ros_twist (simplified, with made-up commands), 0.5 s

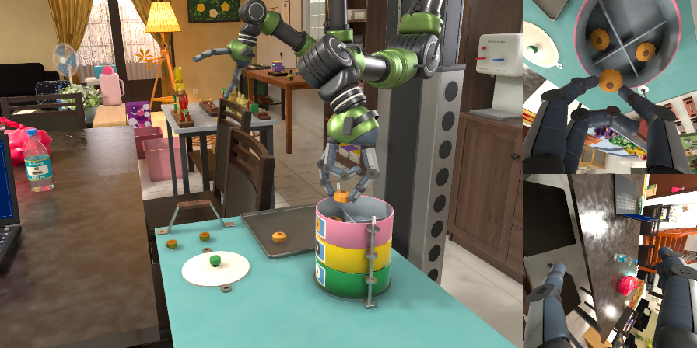R 475 -305 1146, 79 -17 -59, 58 -12 80, 126, tips 0 -75 146, 12 74 147, -12 74 147. L 579 420 1004, 23 7 -97, -52 85 -7, 4, tips 0 20 146, 12 -24 148, -12 21 97. Base. Camera 1094 987 1288, -49 -81 -31, -85 53 -3

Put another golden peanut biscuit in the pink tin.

right_twist: {linear: {x: 0.000, y: 0.000, z: 0.000}, angular: {x: 0.00, y: 0.00, z: 0.00}}
right_gripper: {position: 0.126}
right_thumb: {thumb_x: 0.000, thumb_y: 0.000, thumb_z: 0.000}
right_index: {index_x: 0.000, index_y: 0.000, index_z: 0.000}
right_middle: {middle_x: 0.000, middle_y: 0.000, middle_z: 0.000}
left_twist: {linear: {x: 0.001, y: 0.006, z: -0.016}, angular: {x: -0.01, y: 0.01, z: 0.03}}
left_gripper: {position: 0.000}
left_thumb: {thumb_x: 0.000, thumb_y: 0.000, thumb_z: 0.000}
left_index: {index_x: 0.000, index_y: 0.000, index_z: 0.000}
left_middle: {middle_x: 0.000, middle_y: 0.000, middle_z: 0.000}
cmd_vel: {linear: {x: 0.000, y: 0.000}, angular: {z: 0.000}}
